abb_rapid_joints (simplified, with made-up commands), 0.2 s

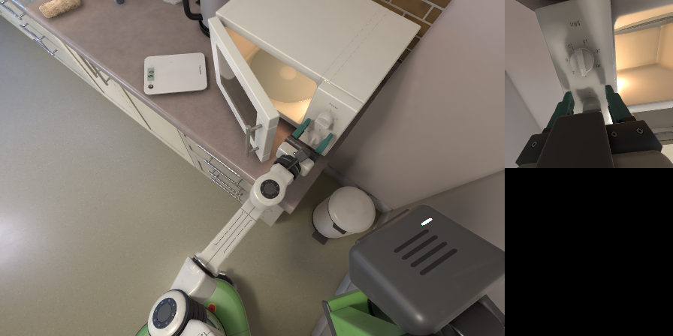R joints -140 56 100 102 -139 1 -96, 556 563 1069, 81 58 -3, -58 81 0, 60. Torso joints 454. Camera 277 293 1659, 13 34 -93, 96 -27 4
MoveAbsJ [-140.3,56.5,100.1,101.6,-139.2,0.6,-96.2], v10, fine, tool0;
g_MoveTo 60.3;
Set_torso [454.1];

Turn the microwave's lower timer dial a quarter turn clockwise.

MoveAbsJ [-140.5,53.3,100.9,98.5,-137.7,-1.5,-94.6], v200, fine, tool0;
